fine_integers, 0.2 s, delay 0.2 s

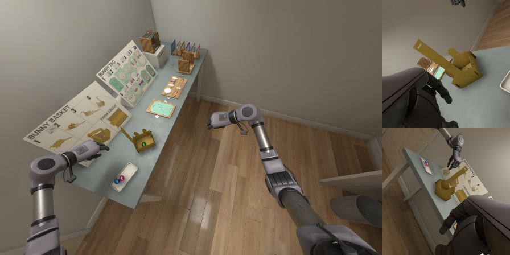R 534 -231 152, 28 12 -95, 17 97 17, 8, tips 15 30 124, 22 62 126, 5 44 74, -11 40 66, -27 38 60. L 565 377 127, 30 -2 -95, -49 85 -17, 17, tips 15 -24 124, 22 -69 125, 5 -43 74, -11 -40 66, -27 -37 59. Base. Camera 223 -18 785, 47 -13 -87, -27 -96 0
53411,-23095,15235,2864,28440,2122,802,1522,3004,12420,2181,6238,12568,500,4374,7413,-1129,3997,6607,-2708,3782,5961,56470,37708,12683,-7642,27421,-1457,1747,1464,-2371,12398,2243,-6889,12548,500,-4347,7411,-1131,-4014,6589,-2700,-3738,5911,0,0,0

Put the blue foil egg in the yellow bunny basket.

53430,-23099,15251,2862,28441,2127,808,1530,3004,12421,2249,6316,12568,500,4364,7347,-1132,4008,6536,-2700,3781,5889,57917,38115,8413,-7635,27382,-1403,1781,1440,-2362,12402,2225,-6895,12546,500,-4348,7420,-1152,-3958,6629,-2729,-3731,5920,18,-12,-1
